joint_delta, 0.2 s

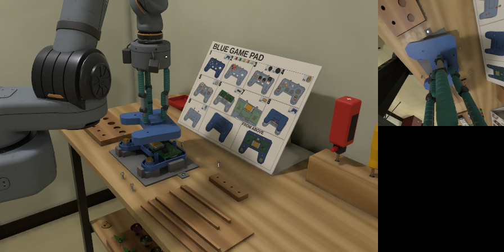R joints 19 -65 23 115 -13 49 -84, 432 182 120, -1 0 -100, 89 45 -1, 42. Torso joints 696. Base. Camera 135 -668 486, 39 82 -41, 90 -43 0

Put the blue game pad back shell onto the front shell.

R523487495528511473410492 B500500500
